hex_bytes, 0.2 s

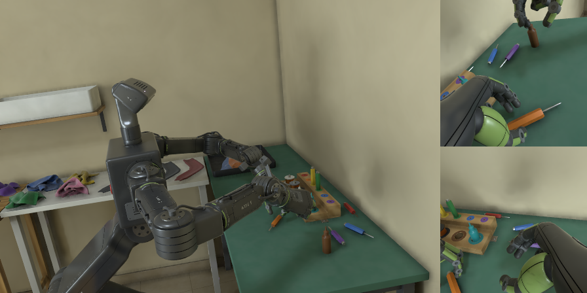R 169 541 1042, -3 77 63, 100 0 4, 35, tips 15 22 124, 24 72 126, 6 71 125, -10 40 66, -22 39 60. L 127 624 1196, -9 97 -24, -86 4 51, 31, tips 15 -24 124, 24 -70 125, 6 -70 125, -10 -40 66, -22 -39 60. Base. Camera 663, -4 29 96, 99 12 0

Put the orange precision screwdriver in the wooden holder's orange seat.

800800800800800800A2A8008008008008008008008008008008008008008008007F380183D800800800AD8800800800800800800800800800800800800800800800800800800
